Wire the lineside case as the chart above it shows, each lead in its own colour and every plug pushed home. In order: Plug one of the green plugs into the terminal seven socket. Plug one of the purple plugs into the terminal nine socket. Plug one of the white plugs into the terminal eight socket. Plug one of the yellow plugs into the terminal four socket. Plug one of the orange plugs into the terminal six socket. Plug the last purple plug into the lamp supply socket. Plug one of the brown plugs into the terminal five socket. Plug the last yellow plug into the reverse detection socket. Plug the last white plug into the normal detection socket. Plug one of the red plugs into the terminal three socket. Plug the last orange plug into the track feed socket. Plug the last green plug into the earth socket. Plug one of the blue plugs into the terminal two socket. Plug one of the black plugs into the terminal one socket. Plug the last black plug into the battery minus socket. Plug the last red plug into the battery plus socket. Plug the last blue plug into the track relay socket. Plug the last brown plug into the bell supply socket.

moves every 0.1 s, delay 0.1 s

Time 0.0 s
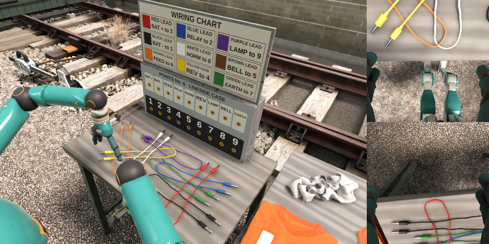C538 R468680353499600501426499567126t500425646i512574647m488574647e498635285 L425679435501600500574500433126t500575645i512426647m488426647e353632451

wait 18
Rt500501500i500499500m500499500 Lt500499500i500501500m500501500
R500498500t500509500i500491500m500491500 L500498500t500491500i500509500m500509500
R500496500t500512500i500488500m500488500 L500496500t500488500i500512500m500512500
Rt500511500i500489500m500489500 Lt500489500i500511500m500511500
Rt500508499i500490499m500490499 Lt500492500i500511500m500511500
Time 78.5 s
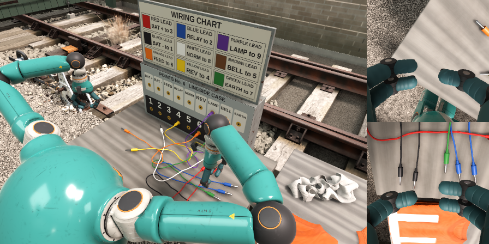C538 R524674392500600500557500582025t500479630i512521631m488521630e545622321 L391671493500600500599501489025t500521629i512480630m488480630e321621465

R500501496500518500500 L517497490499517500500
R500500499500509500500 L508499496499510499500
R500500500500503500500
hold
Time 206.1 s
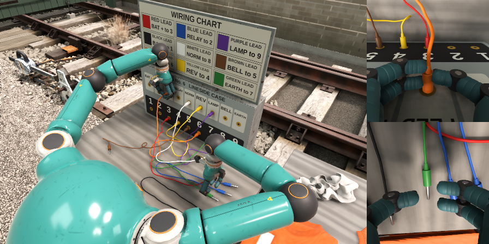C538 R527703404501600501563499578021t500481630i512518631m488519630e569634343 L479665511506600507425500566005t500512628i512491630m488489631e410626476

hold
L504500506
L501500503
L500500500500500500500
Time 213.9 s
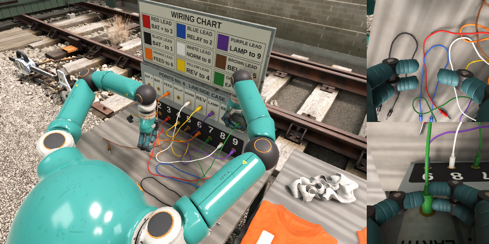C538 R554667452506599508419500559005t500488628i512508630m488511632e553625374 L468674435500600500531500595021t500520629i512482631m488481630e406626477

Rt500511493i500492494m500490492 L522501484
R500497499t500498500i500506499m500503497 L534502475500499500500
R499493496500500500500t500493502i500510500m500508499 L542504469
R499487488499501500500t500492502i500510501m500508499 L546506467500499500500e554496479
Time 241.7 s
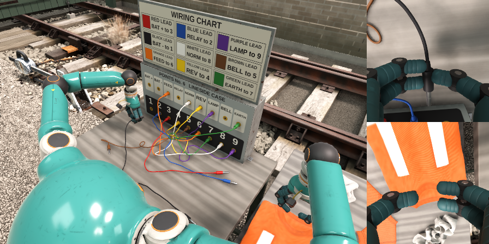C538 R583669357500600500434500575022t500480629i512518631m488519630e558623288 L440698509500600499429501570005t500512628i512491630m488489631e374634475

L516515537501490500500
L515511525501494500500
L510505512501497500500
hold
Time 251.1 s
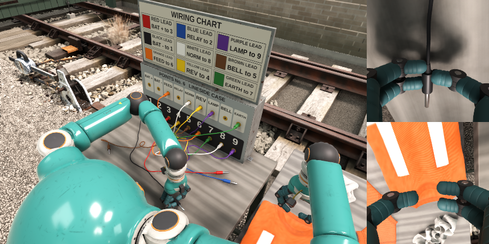C538 R583669357500600500434500575022t500480629i512518631m488519630e558623288 L494706396499600499578501563005t500512627i512491629m488488630e453638458

L492453525500479500500e475469515
L487455530501478500500e468467517
L482459533500478500500e463475518
L478463536500479501500e458480519
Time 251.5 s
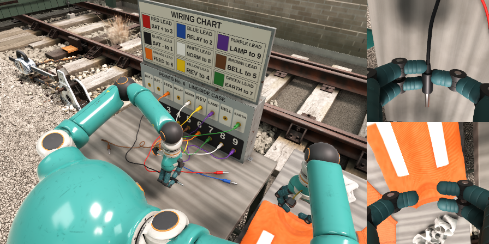C538 R583669357500600500434500575022t500480629i512518631m488519630e558623288 L488686408500600499553500585005t500512627i512491629m488488630e439625466

L475469540500480501500e454484518
L473472542500480500500e450486516
L472475543500480500500e447489513
L472480545501480501500e448492510
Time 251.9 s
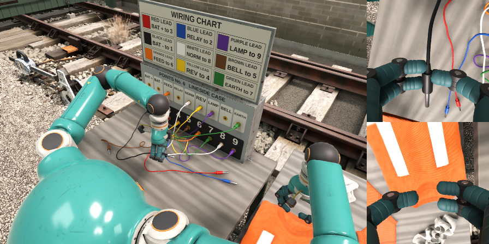C538 R583669357500600500434500575022t500480629i512518631m488519630e558623288 L477673427501600499525501597005t500512627i512491629m488488630e417619473

L472483546501481501500
L472484547500481501500
L473487548500481501500
L475488550501481500500
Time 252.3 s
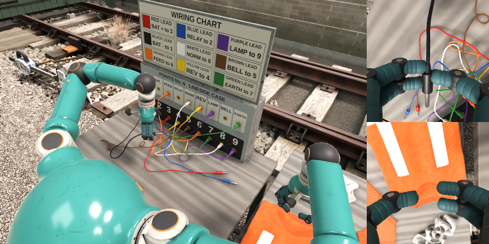C538 R583669357500600500434500575022t500480629i512518631m488519630e558623288 L466667445500600499498501600005t500512627i512491629m488488630e400618475

L477491551501481500500
L478493552500480501500
L481495553500480501500
L485497554501480500500
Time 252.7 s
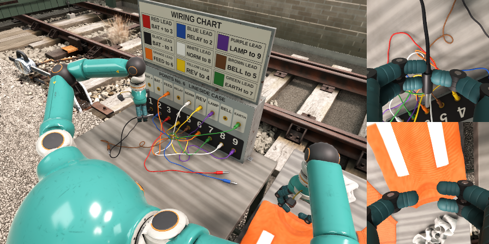C538 R583669357500600500434500575022t500480629i512518631m488519630e558623288 L455663468500600499469501595005t500512627i512491629m488488630e383619474

L491499554501479500500
L496501556501478501500e505500501
L503503555501478501500
L512504554502478500500
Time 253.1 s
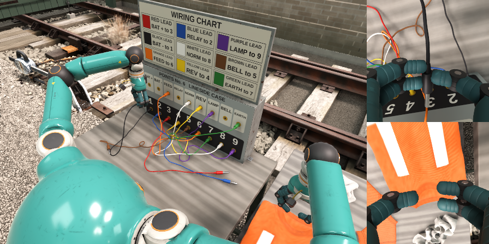C538 R583669358500600500433500575022t500480629i512518631m488519630e558623288 L452663492500600499440501580005t500512627i512491629m488488630e380621474

L517505547502481500500
L518506534501487501500
L514504520501493500500
hold
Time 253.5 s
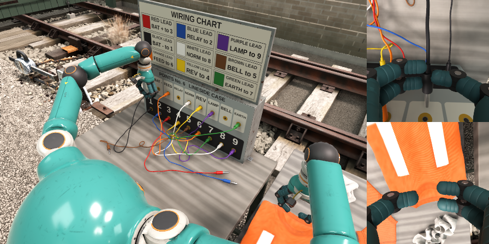C538 R583669358500600500434500575022t500480629i512518631m488519630e558623288 L458665511500600499422500562005t500512627i512491629m488488630e392623476

L502500501
hold
hold
hold
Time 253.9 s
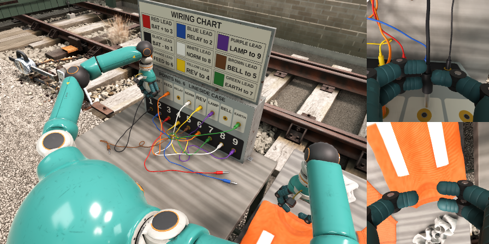C538 R583669357500600500434500575022t500480629i512518631m488519630e558623288 L459665512500600500421500562005t500512627i512491629m488488630e394623476

L505499504500502500500
L508498509500504500500
L509500510
L508502509
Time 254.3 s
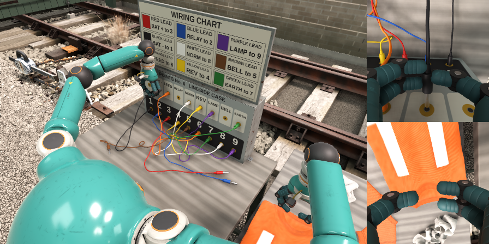C538 R583669357500600500434500575022t500480629i512518631m488519630e558623288 L462665515500600500423500564005t500512627i512491629m488488630e399623477

L507501509502500498500
L508500510504500497500
L509499511506500496500
L511499513506500495500
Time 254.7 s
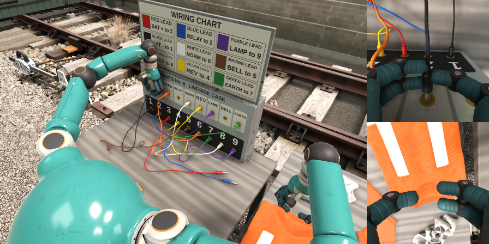C538 R582669357500600500433500575022t500480629i512518631m488519630e558623288 L464665518503600504423500564005t500512627i512491630m488488630e401624477

L510500513504500496500
L511500514
L509500510
L506500507
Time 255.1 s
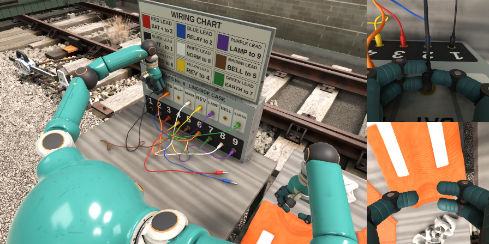C538 R582669357500600500433500575022t500480629i512518631m488519630e558623288 L466665521506600507424500564005t500512627i512491629m488488631e403624477

L504500504
L502500502
L501500500500500500500
L500500498499500501500
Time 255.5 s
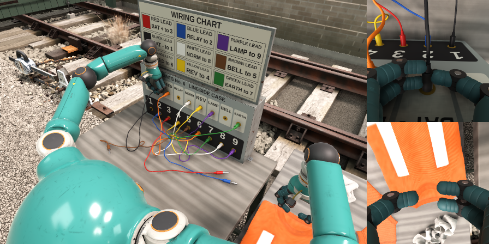C538 R582669357500600500434500575022t500480629i512518631m488519630e558623288 L466665521507599508424500564005t500512628i512491629m488488631e402624477

L500500498
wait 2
Li500520488m500522486
Lt500484489i500513492m500516490
Lt500497497i500501498m500503496
Lt500507502i500491501m500494500
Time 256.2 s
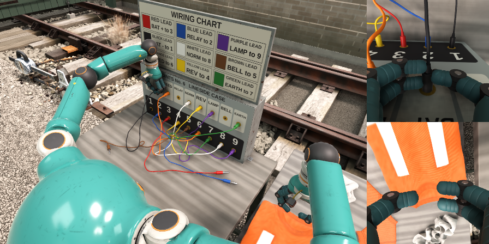C538 R583669358500600500434500575022t500480629i512518631m488519630e558623288 L466665521506600507423500564005t500512628i512491629m488488631e402624477

Lt500508502i500490501m500493499
Lt500508502i500490501m500493500
Lt500504501i500496501m500496500
Lt500501500m500499500
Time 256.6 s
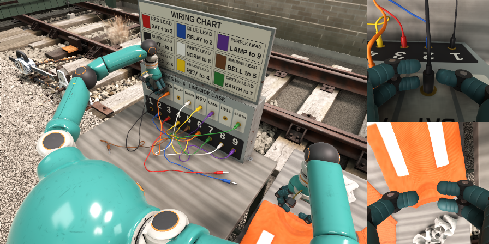C538 R583669357500600500434500575022t500480629i512518631m488519630e558623288 L466665520506600507424500564022t500520629i512481630m488481630e401624477

L499499500t500499500
L499496499m500501500
L498491497
L495484492500502500500
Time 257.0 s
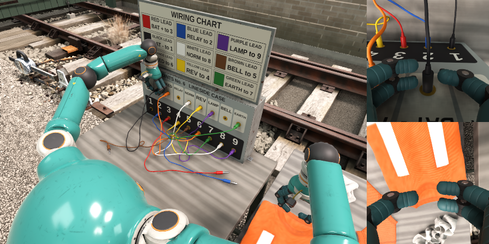C538 R583669358500600500434500575022t500480629i512518631m488519630e558623288 L466664520506600507424500564022t500520629i512481631m488481630e401623477

L492477486500504500500
L489478475499505500500
L488483464499507501500
L489491454499508501500
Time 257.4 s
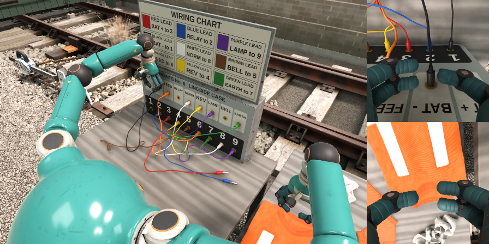C538 R583669357500600500434500575022t500480629i512518631m488519630e558623288 L463656514507600507427500568021t500520630i512481631m488482630e396620476

L493499447498508501500e476494495
L498503443498507501500
L502503441499507501500
L506504444499508501500
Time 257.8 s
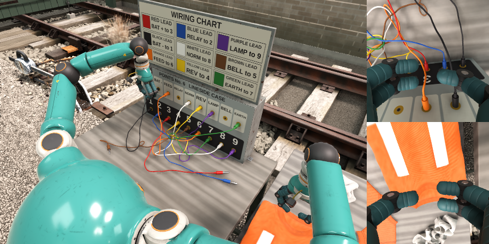C538 R583669357500600500434500575022t500480629i512518631m488519630e558623288 L460654488506600505436500577021t500520630i512481631m488482630e385617473

L510505448498508500500
L515508448498508500500
L517511448498508501500
L520514448498508501500e528496501
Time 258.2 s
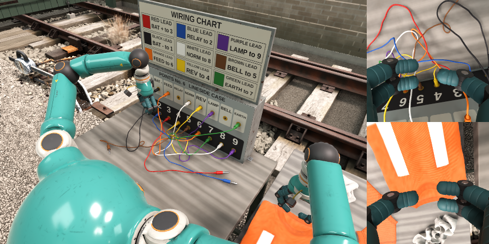C538 R583669357500600500434500575022t500480629i512518631m488519630e558623288 L465657464506600504447500585021t500520630i512481631m488482630e391616474

L523517450499508501500e534496500
L527518455499507501500e538497499
L531519459499507500500
L536519464499508500500
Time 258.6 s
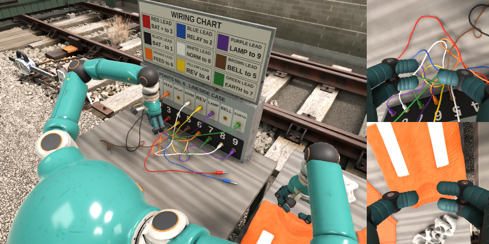C538 R583669357500600500434500575022t500480629i512518631m488519630e558623288 L476665443504600502457500590021t500520630i512481631m488482630e408614473

L539521469499508501500
L542522471499508501500
L543524472499508500500
L543525474499507500500
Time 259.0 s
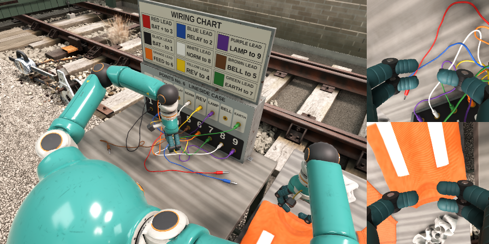C538 R583669358500600500434500575022t500480629i512518631m488519630e558623288 L493674429502600500468500595021t500520630i512481631m488482630e432619468

L541526477500507500500
L540527483500508500500
L541527490500508500500
L544528502500508500500
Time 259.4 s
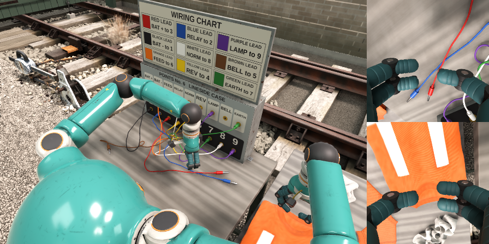C538 R583669357500600500434500575022t500480629i512518631m488519630e558623288 L510685420501600500478501598021t500520630i512481631m488482630e446625461

L546529513499508500500
L543527522499508500500
L537525528500507500500
L528519527501506499500
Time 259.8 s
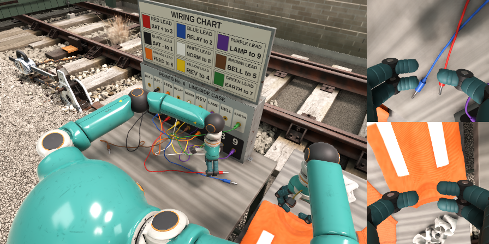C538 R583669357500600500434500575022t500480629i512518631m488519630e558623288 L529697424500600498490502599021t500520630i512481631m488482630e459635452

L519513521500504499500
L510506512500502499500
L503502505
hold
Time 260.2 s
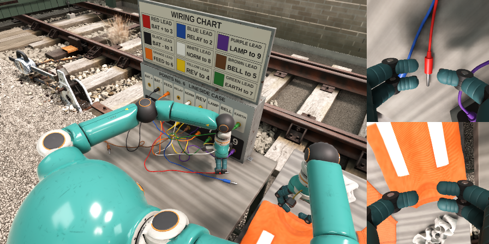C538 R583669358500600500433500575022t500480629i512518631m488519630e558623288 L538703433500600498496502600021t500520630i512481631m488482630e464641446

hold
hold
L500508500497499500500
L499516500493498500500
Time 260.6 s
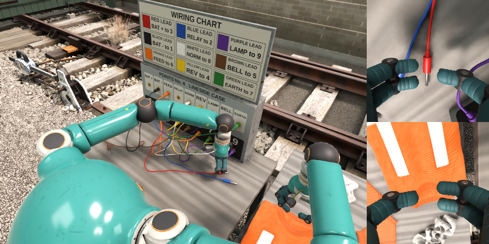C538 R583669357500600500434500575022t500480629i512518631m488519630e558623288 L538704433500600498496502600021t500520630i512481631m488482630e464642446

L499520501494498500500
L500519501497499499500
L500516499
L499513500499500500500t500496500i500505500m500504501
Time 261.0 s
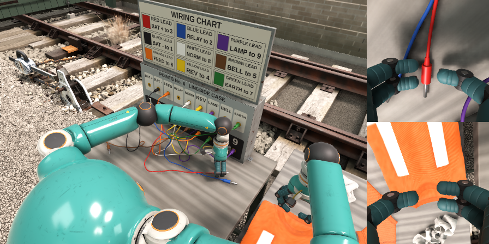C538 R583669358500600500434500575022t500480629i512518631m488519630e558623288 L538711433501600491494509599021t500520630i512481631m488482630e464646447

L500507500t500495500
Li500505500m500505500
Lt500497501i500506500m500506500
Li500505500m500506500
